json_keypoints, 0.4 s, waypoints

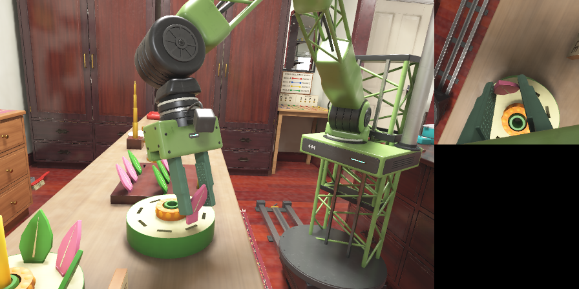R 968 317 871, -7 35 -94, 99 17 -1, 34. Base. Camera 1169 643 1077, -55 -79 -25, -83 56 7
{"arm": {"points": [976.5, 274.9, 983.4, 941.7, 312.0, 871.4, 995.3, 321.0, 870.9]}, "base": [0.0, 0.0, 0.000]}

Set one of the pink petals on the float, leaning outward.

{"arm": {"points": [975.7, 272.3, 976.7, 942.7, 311.9, 865.1, 996.2, 319.9, 865.2]}}
